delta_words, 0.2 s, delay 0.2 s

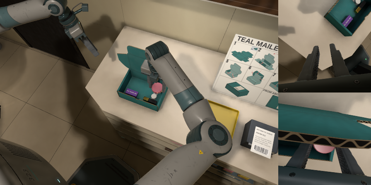R 17 821 433, 0 100 -1, 91 0 -42, 55. L -271 716 583, 31 94 -15, 40 -27 -88, 26. Base. Camera 934, -8 89 44, 100 9 0

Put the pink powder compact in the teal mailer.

R left 73 down 9 away 45 tipaway 0 close 4 L right 0 B500500500
